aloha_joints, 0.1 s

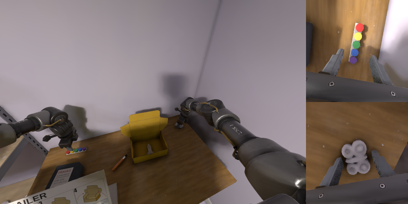R joints 79 25 -124 34 -45 23 -102, 693 -420 858, 19 6 -98, 59 -81 7, 63. L joints 87 31 -110 65 -67 -8 34, 655 383 935, 17 19 -97, 98 -5 17, 56. Torso joints 833. Base. Camera 140 -23 1547, 79 -22 -57, -26 -97 0
[1.524, 0.544, -1.922, 1.137, -1.178, -0.142, 0.589, 0.51, 1.377, 0.441, -2.156, 0.599, -0.789, 0.399, -1.785, 0.57, 0.833, 0.000, 0.000, 0.000]

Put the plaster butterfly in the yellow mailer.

[1.525, 0.544, -1.922, 1.139, -1.179, -0.143, 0.590, 0.51, 1.380, 0.452, -2.146, 0.621, -0.786, 0.383, -1.783, 0.55, 0.833, 0.000, 0.000, 0.000]
